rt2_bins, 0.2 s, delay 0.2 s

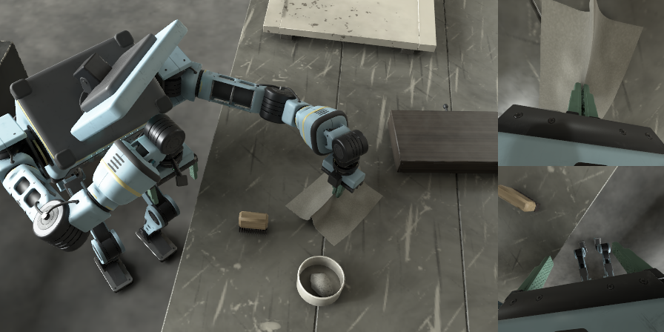R 430 31 204, 0 0 -100, 0 -100 0, 110. L 648 428 58, 0 -1 -100, 100 9 0, 2. Camera 1145 -325 1347, -45 38 -80, 63 77 1

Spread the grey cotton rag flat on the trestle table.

0 128 128 128 128 128 128 0 123 128 145 128 128 128 255
